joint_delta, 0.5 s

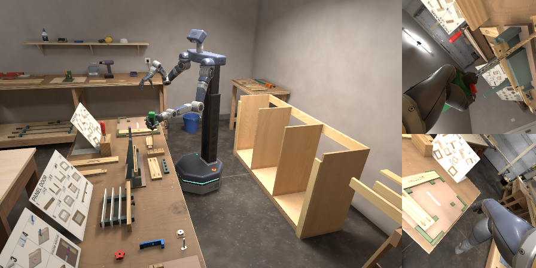R joints 60 54 -62 119 41 -98 32, 462 -242 305, 0 0 -100, 100 0 0, 96, tips 15 -12 123, 21 106 124, 4 106 125, -13 107 122, -28 104 102. L joints 29 34 -11 57 2 -3 -84, 701 499 236, 54 84 -6, -84 54 1, 1, tips 16 -31 122, 22 -51 123, 5 -43 119, -12 -46 120, -27 -65 108. Torso joints 666. Base. Camera 1210 2022 924, -47 -78 -42, -86 50 3

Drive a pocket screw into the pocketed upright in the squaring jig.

R500500500500500500500500 L496499505506499493500499t498474491i497517492m500500500r501501500l501502500 B500500500
